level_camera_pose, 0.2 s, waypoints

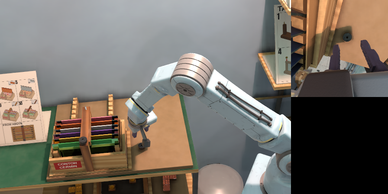R -110 1104 1043, -15 96 22, 83 0 56, 43. Base. Camera 1218, -4 66 75, 100 7 0
R472776511485596522583500556043 B500500500

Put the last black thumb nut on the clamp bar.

R473784511485596522583500555043
